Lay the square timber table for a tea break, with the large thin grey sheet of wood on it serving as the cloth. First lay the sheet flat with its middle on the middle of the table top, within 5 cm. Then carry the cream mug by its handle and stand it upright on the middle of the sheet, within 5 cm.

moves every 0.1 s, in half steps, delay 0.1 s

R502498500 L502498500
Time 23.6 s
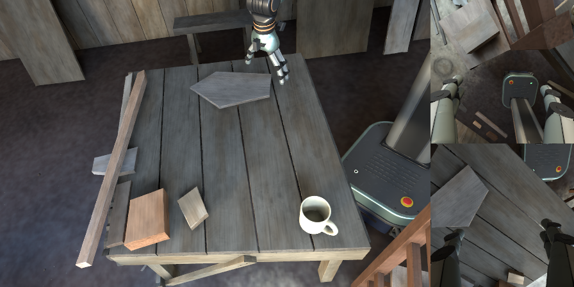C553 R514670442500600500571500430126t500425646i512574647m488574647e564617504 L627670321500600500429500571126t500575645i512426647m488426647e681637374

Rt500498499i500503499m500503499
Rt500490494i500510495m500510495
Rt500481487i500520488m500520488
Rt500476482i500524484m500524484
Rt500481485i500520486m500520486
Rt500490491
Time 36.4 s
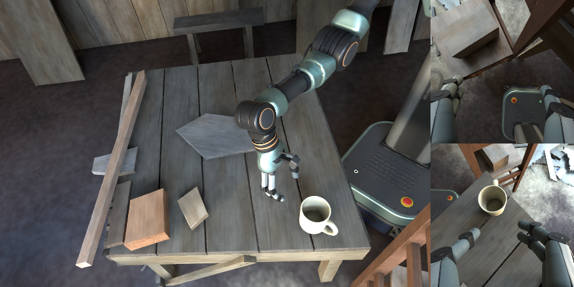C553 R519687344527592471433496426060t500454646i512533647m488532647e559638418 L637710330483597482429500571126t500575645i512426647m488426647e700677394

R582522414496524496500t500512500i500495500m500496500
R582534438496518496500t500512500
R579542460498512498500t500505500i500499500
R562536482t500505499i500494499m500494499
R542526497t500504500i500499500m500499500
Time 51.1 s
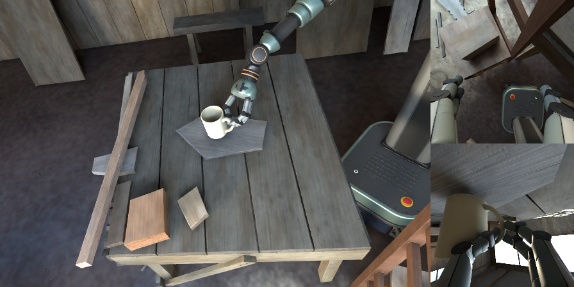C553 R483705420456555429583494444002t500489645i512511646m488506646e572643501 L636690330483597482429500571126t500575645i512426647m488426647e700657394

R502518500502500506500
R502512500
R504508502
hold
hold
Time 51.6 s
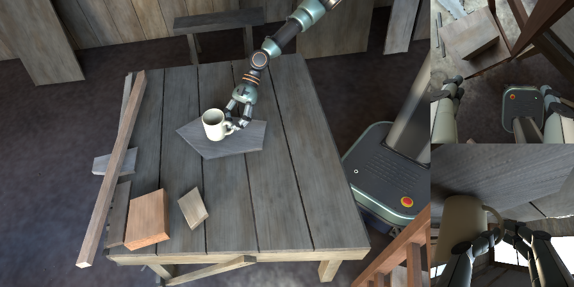C553 R483709420454554429583497444002t500489645i512510646m488506646e573645497 L637690330483597482429500571126t500575645i512426647m488426647e700657394

hold
R502496500
hold
hold
R502498500500500502500
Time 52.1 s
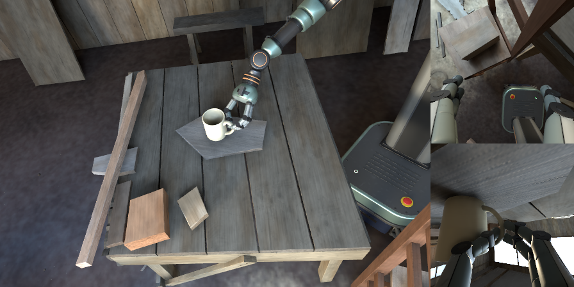C553 R483709420454554429583497444002t500489645i512510646m488506646e573645497 L636690330483597482429500571126t500575645i512426647m488426647e700657394

R502496500
hold
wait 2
Rt500519490i500483492m500487494
R502498500500500500500t500510496i500492497m500494497
R502502500t500499500i500500501m500501500
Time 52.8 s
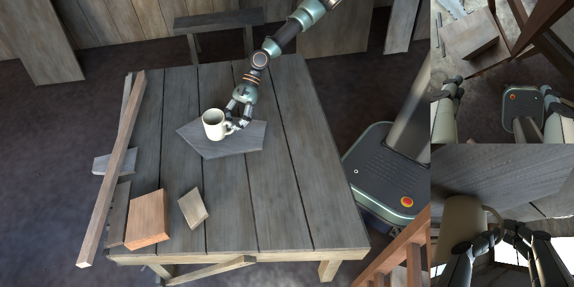C553 R483709420454554429583498444002t500489645i512510646m488506646e573645497 L636690330483597482429500571126t500575645i512426647m488426647e700657394

R502504502t500498500i500502500m500501500
Rt500497500i500503500m500502500
Rt500497500i500504500m500503500
Rt500494500i500506500m500509500
Rt500494500m500509500
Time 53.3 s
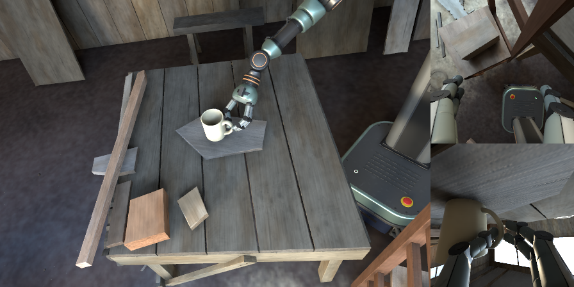C553 R483710420454554429583497444010t500485645i512514647m488510646e573645497 L637690330483597482429500571126t500575645i512426647m488426647e700657394

R502496500500500500500t500496500
R502496500t500499500
Ri500501500
R502498500
R502502500
R502506502
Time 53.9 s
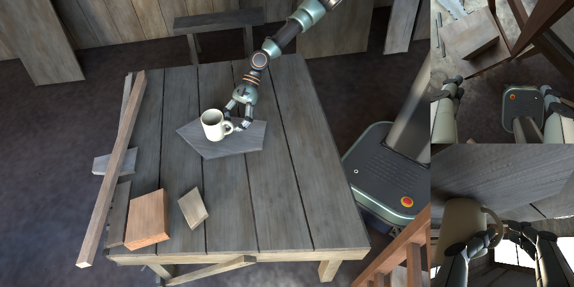C553 R483710420454554429583497444020t500480646i512518646m488518646e573645497 L637690330483597482429500571126t500575645i512426647m488426647e700657394

R504506506
R510504514
R519500528
R529494543
R540486557
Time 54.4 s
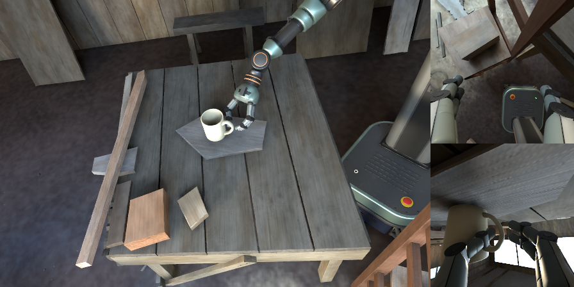C553 R485712423454554429583497444021t500480646i512518646m488518646e574645499 L636690330483597482429500571126t500575645i512426647m488426647e700657394

R544468565
R542444563
R535438553
R529448537
R517468520
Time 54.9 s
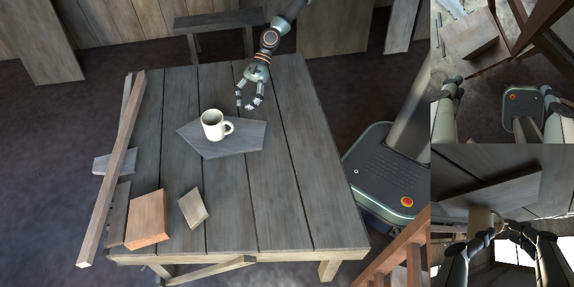C553 R495702439454554430583498444021t500480646i512518646m488518646e576629522 L637690330483597482429500571126t500575645i512426647m488426647e700657394

R508486506
R502496500
hold
hold
hold
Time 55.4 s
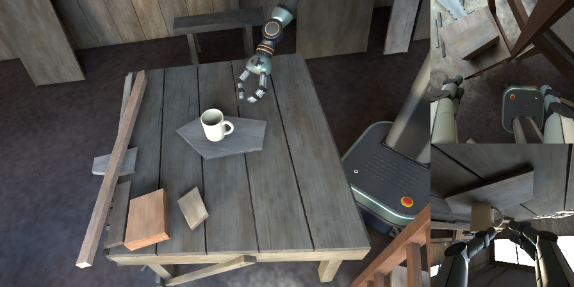C553 R497698442454554429583497444021t500480646i512518646m488518646e574623527 L636690330483597482429500571126t500575645i512426647m488426647e700657394

hold
hold
hold
hold
hold
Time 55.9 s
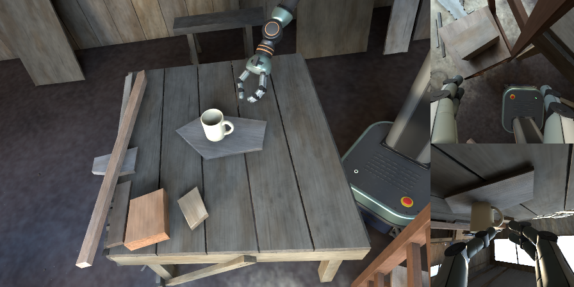C553 R497698442454554429583497444021t500480646i512518646m488518646e574623527 L636690330483597482429500571126t500575645i512426647m488426647e700657394

hold
hold
hold
hold
hold
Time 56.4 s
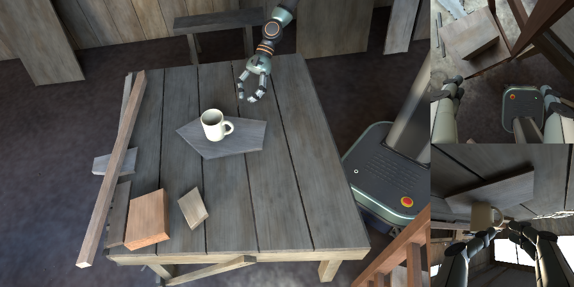C553 R497698442454554429583497444021t500480646i512518646m488518646e574623527 L636690330483597482429500571126t500575645i512426647m488426647e700657394

done
